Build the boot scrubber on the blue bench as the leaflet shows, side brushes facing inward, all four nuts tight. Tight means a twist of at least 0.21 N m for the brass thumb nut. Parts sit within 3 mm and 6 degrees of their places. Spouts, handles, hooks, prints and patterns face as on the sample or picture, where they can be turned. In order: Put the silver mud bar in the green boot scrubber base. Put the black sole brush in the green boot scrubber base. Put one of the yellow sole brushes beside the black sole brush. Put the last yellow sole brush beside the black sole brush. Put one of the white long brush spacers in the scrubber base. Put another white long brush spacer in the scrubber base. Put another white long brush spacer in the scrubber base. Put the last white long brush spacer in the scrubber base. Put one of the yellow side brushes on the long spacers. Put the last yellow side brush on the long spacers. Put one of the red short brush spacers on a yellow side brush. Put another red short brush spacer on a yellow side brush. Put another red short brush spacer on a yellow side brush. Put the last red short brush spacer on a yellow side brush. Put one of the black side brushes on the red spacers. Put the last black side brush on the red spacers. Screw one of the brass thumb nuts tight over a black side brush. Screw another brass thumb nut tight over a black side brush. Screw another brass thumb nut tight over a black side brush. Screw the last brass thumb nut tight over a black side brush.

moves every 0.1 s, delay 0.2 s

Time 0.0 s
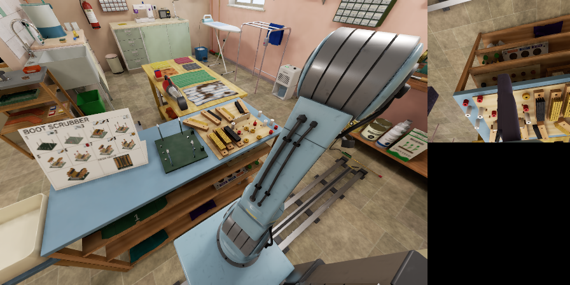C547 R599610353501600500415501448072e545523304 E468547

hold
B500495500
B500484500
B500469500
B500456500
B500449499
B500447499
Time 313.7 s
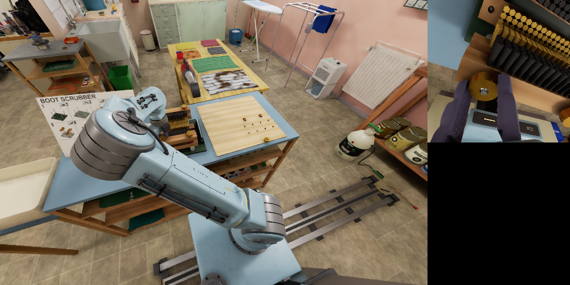C552 R445634366500600501564500576029e459552292 E481552

R502501498500519500500
R501501498500516500500
R500500499500510500500
hold
hold
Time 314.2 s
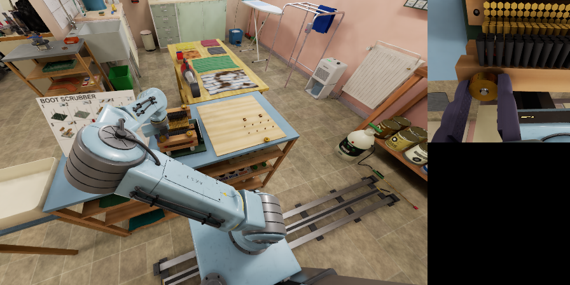C552 R445634365500600501588500547029e454556288 E481552

R500500500500501500510
R500500500500501500509
hold
hold
hold
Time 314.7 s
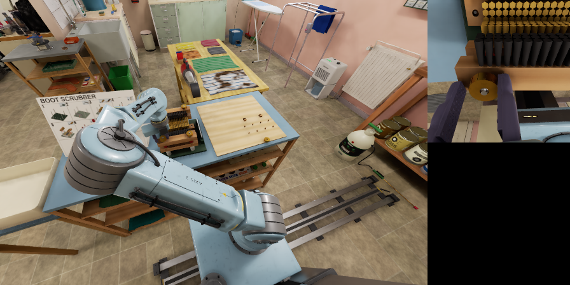C552 R446634365500600501589500545038e454557288 E481552

hold
R501487501
R505473502500499500504
R515464503500493500500
R525467505500486500500
R539484507500479500500
R548503508500473500500
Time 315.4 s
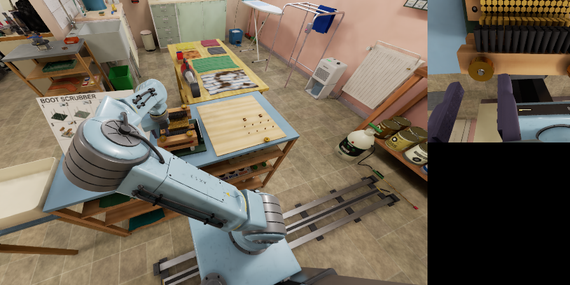C552 R449624366500600501587500549042e459551288 E481552

R552511509500470499500
R552512509500470499500
R553513510500470500500
R553514510500470500500
R552514509500470500500
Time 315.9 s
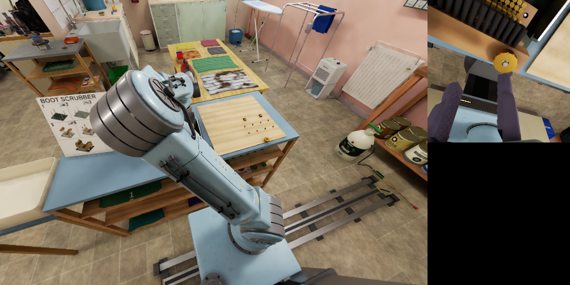C552 R474624370500600501553499585042e476538296 E481552

R551513509500471499500
R552512509500470499500
R553513509500469500500
R553513509500470500500
R552513509500471499500
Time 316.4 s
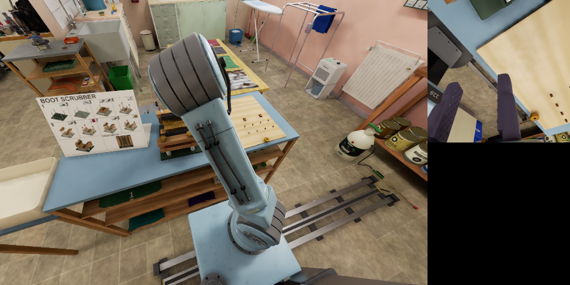C552 R503631375500600501498499600042e493532310 E481552

R552513510500470499500
R552513510500470500500
R552513509500470500500
R552513509500470500500
R552513509500471500500
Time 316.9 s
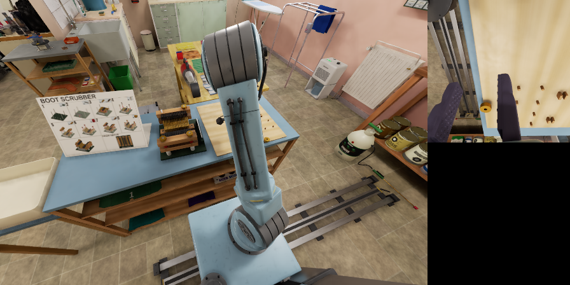C552 R532639380500600501444499583042e511532325 E481552

R552513509500471499500
R551514509500470499500
R548517508500472500500
R534519506501481500500e526513517
R520519503501489500500
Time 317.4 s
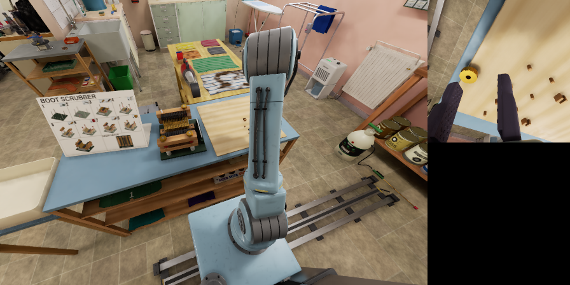C552 R561646385501600500408500539042e531536337 E481552

R508512502500495500500
hold
R499500500500500499500
hold
hold
